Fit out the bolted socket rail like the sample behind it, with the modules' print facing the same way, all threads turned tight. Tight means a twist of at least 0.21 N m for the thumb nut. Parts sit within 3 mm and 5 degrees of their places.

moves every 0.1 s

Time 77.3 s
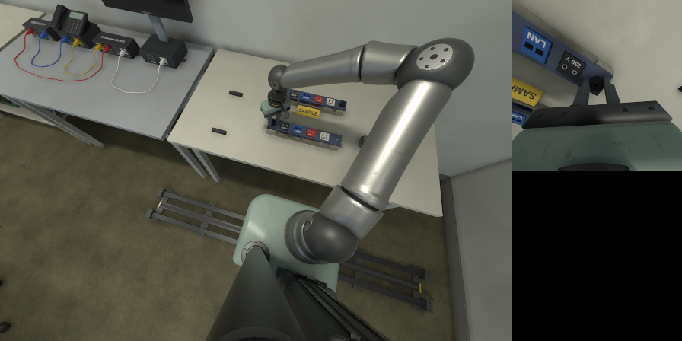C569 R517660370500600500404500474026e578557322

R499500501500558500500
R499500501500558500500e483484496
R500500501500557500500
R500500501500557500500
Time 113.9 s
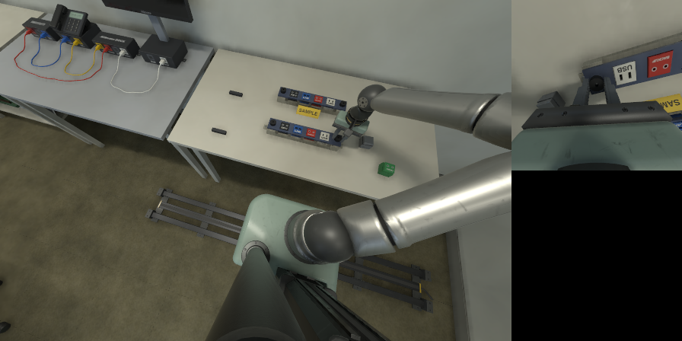C569 R586660350500600500418500557026e613552279

R500500500500557500500
R500500500500557500500e482482508
R500500500500557500500
R500500500500558500500e480484509
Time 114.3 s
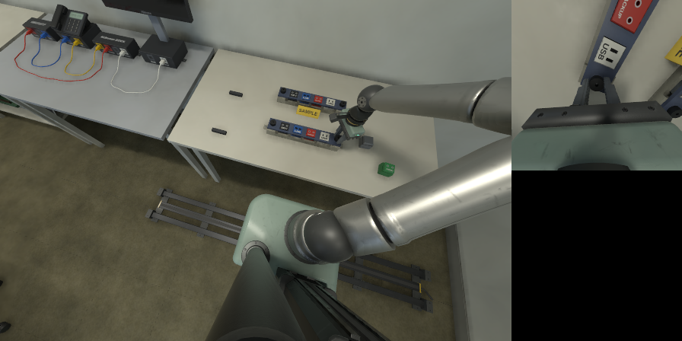C569 R586661349500600500492500600026e604544282

R500500500500550500500
R500500500500535500500
R500500500500520500500
R500500500500508500500
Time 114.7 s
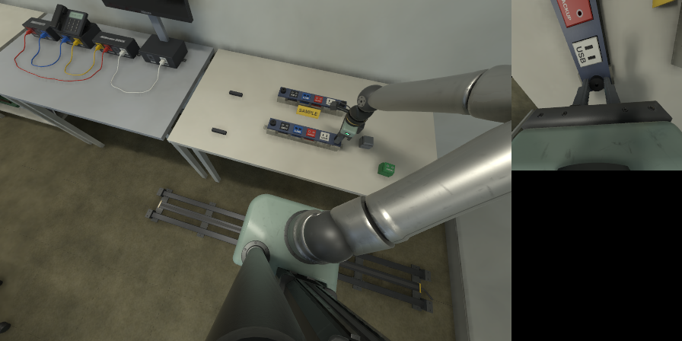C569 R586660349500600500547500589026e598540284

hold
hold
R500500500500500500512
hold
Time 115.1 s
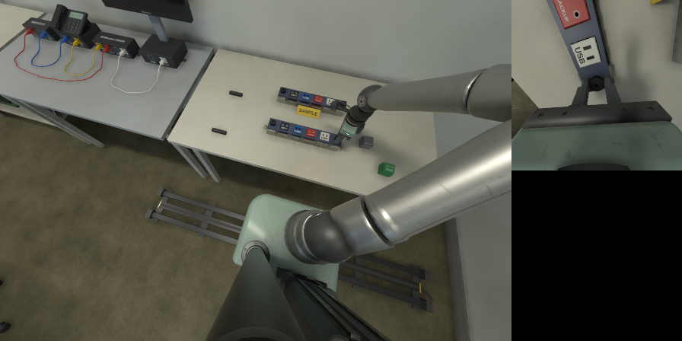C569 R586660349500600500548500588038e598540284

hold
hold
R500500500500492500500e505504498
R500500500500479500500
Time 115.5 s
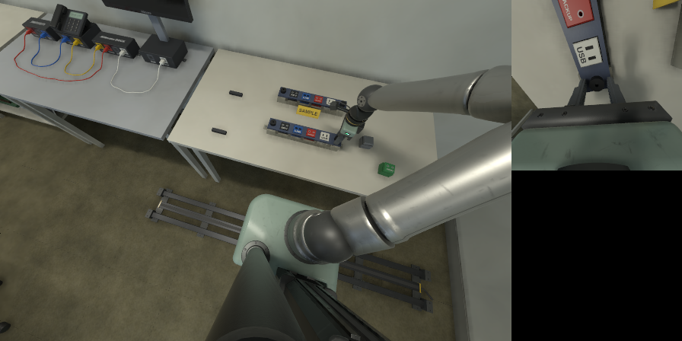C569 R586660349500600500540500592038e599540284

R501500500500465500500e514510494
R500500500500452500500
R500501500500445500500e521517492
R499500500500443500500
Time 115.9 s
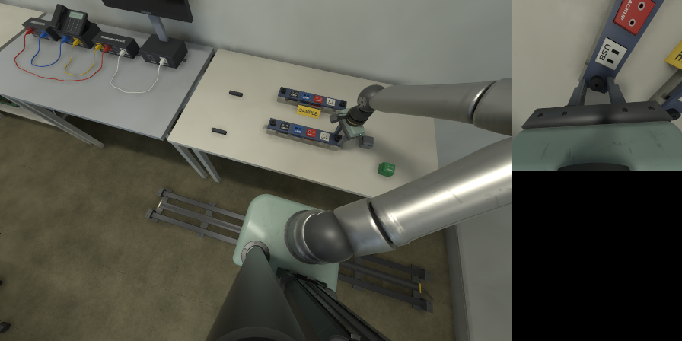C569 R586660349500600500466500594038e606546281

R500500500500443500500e520519492
R500500500500442500500
R501500500500442500500e518520493
R500500500500442500500
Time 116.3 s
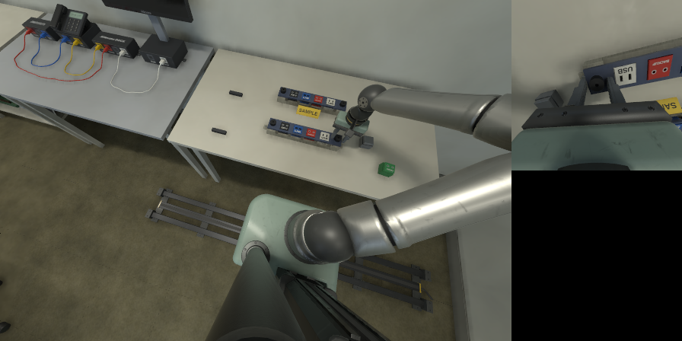C569 R586660349500600500406500533038e615554278

R500501500500442500500e515520495
R499500500500443500500e515521495
R500500500500443500500
R500500500501442500500e511518496
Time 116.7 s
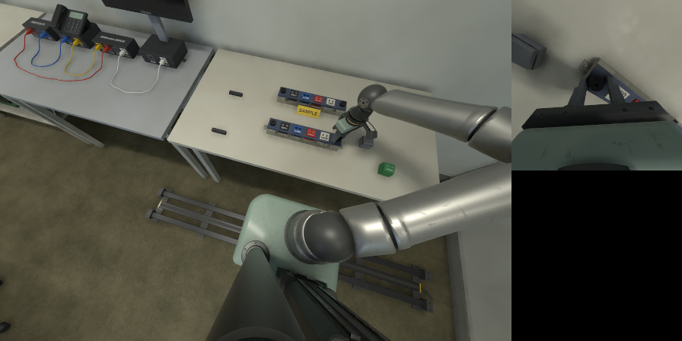C569 R586660349500600500415499447038e621563276

R500500500501442500500
R500500500500443499500e510518498
R500501500500443499500
R500501500500442500500e508517498
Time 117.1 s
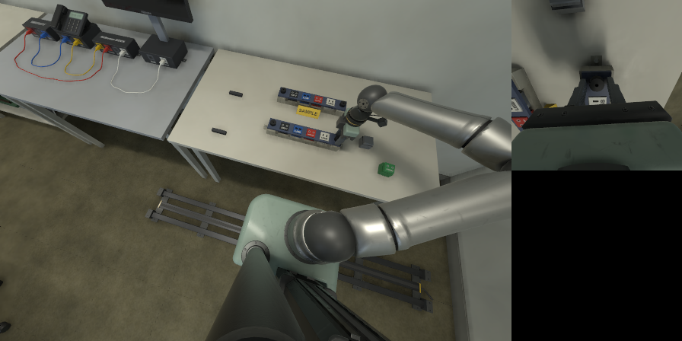C569 R586661349500600500488500401038e625571274

R500500500500442500500
R500500500500442500500e506515498
R500500500500442500500
R500500500500443500500e505514499
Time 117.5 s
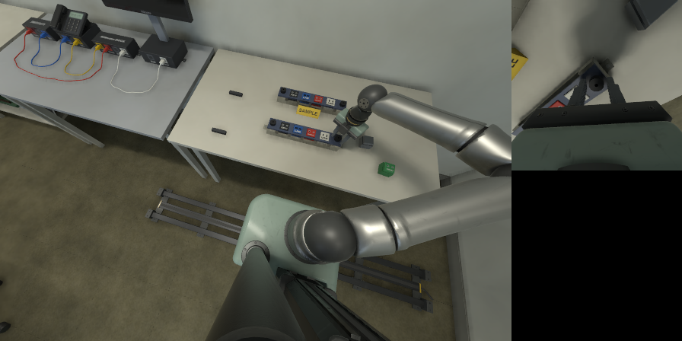C569 R586660349500600500570500429038e628577273

R500500500501443500500e506516497
R500500500501442500500
R500500500500453500500e503510500
R500500500500473500500
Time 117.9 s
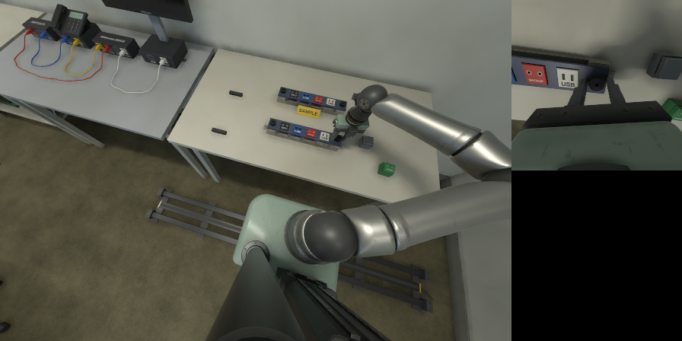C569 R586660349500600500600500496038e630583272

R500500500500488500462
hold
hold
hold
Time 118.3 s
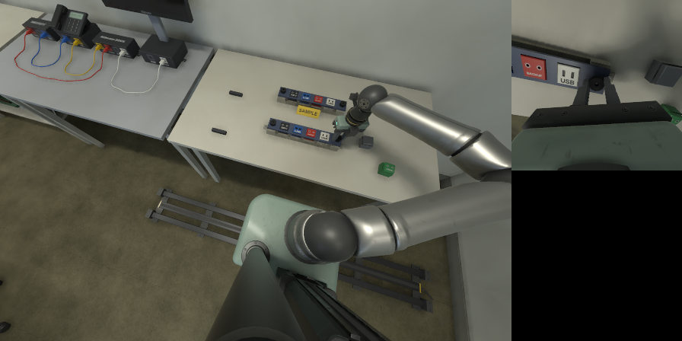C569 R586660349500600500600500503026e630583273

R500501500500506500500
R500501500500515500500
R500501500500529500500e498496501
R500501500500545500500
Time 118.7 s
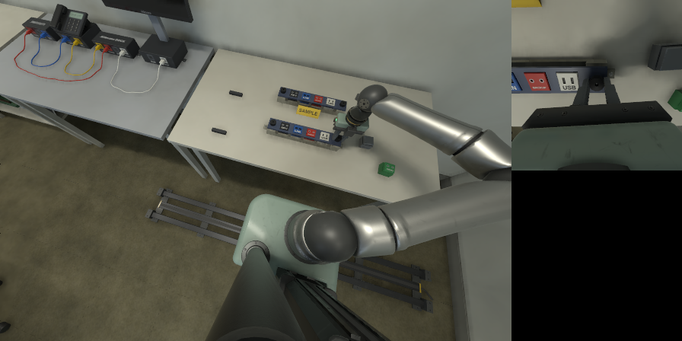C569 R586660349500600500595500469026e630582273

R500501500500554500500e496489502
R500501500500557500500
R500501500500558500500e495487502
R500501500500558500500
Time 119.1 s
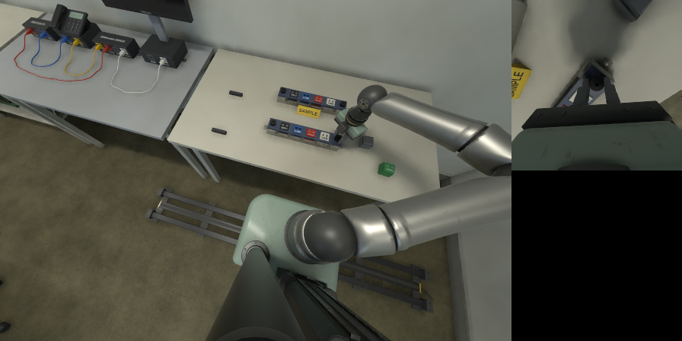C569 R586660349500600500537500407026e628576273

R500501500500557500500e494487502
R500501500500557501500
R500501500500557501500e493486502
R500501500500558500500
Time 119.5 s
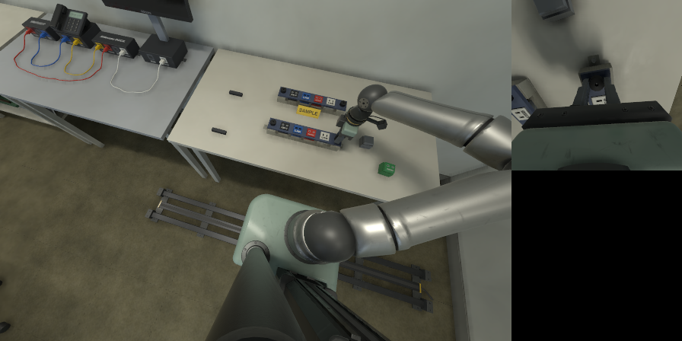C569 R586660350500600500452500412026e625569274

R500501500500558500500e492484503
R500501500500558500500
R500501500500557501500e490483503
R500501500500557501500e489484504
